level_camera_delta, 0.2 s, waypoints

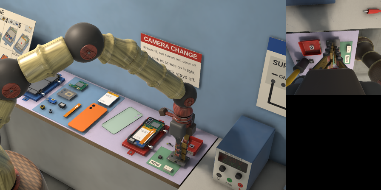R 135 1247 1216, -1 100 0, -56 -1 -83, 0. Camera 1280, 0 62 78, 100 0 0

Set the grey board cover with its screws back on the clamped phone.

R500497500500500500499
